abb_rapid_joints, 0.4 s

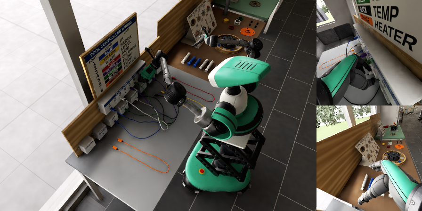R joints 149 86 -111 133 -128 103 -42, 495 -399 263, 70 1 -71, 1 -100 0, 96, tips 15 -12 123, 21 106 124, 4 106 125, -13 107 122, -28 104 102. L joints 133 8 -116 68 -96 98 -36, 666 93 208, 41 -3 -91, -8 -100 -1, 12, tips 15 -28 124, 15 -66 125, 6 -43 73, -10 -40 65, -22 -39 59. Torso joints 160. Base. Camera -14 975 1353, 32 -52 -79, -85 -53 0
T_ROB_R: MoveAbsJ [149.0,86.4,-111.1,132.5,-128.3,102.8,-41.6], vmax, fine, tool0;
T_ROB_R: g_MoveTo 96.0;
T_ROB_R: Set_thumb [15.0,-12.1,123.0];
T_ROB_R: Set_index [21.1,105.7,124.2];
T_ROB_R: Set_middle [4.0,106.4,125.3];
T_ROB_R: Set_ring [-12.5,106.8,121.6];
T_ROB_R: Set_little [-28.2,104.4,102.2];
T_ROB_L: MoveAbsJ [132.9,7.9,-115.9,67.8,-96.5,97.5,-35.5], vmax, fine, tool0;
T_ROB_L: g_MoveTo 12.2;
T_ROB_L: Set_thumb [15.5,-27.6,124.3];
T_ROB_L: Set_index [15.0,-66.3,125.5];
T_ROB_L: Set_middle [6.2,-43.2,73.3];
T_ROB_L: Set_ring [-9.7,-39.7,65.3];
T_ROB_L: Set_little [-21.8,-39.4,58.8];
Set_torso [159.9];
Set_base [0.0,0.0,0.0];

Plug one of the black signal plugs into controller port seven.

T_ROB_R: Set_thumb [14.9,-12.0,123.1];
T_ROB_R: Set_index [21.1,105.6,124.3];
T_ROB_R: Set_middle [3.9,106.3,125.3];
T_ROB_R: Set_ring [-12.6,106.7,121.6];
T_ROB_R: Set_little [-28.2,104.3,102.2];
T_ROB_L: MoveAbsJ [134.2,9.9,-116.7,74.5,-99.5,95.8,-26.8], vmax, fine, tool0;
T_ROB_L: g_MoveTo 12.4;
T_ROB_L: Set_thumb [15.6,-27.5,124.3];
T_ROB_L: Set_index [14.8,-65.5,125.4];
T_ROB_L: Set_middle [6.0,-43.3,74.6];
T_ROB_L: Set_ring [-9.7,-40.4,66.4];
T_ROB_L: Set_little [-21.1,-38.9,59.4];
Set_base [0.1,0.0,0.0];
